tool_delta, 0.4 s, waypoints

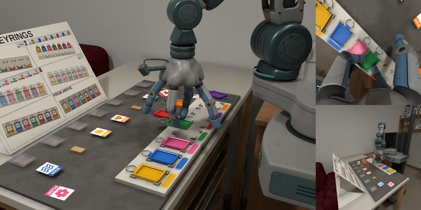R 58 355 753, -1 100 0, 45 1 89, 26, tips 0 -23 156, 98 0 156, 0 22 156, -98 0 155. Camera 1276, 0 39 92, 100 0 0

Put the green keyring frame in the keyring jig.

R489528515499499500485t500511495i500500500m500482491r500500500
